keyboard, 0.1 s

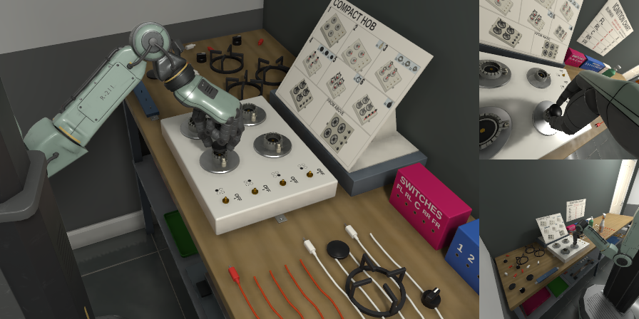R -38 640 822, 2 100 0, 96 -2 -28, 18, tips 19 30 148, 20 79 150, 9 54 76, -14 51 67. Base. Camera 1559, 0 64 77, 100 -1 0

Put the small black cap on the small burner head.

> f3 x15
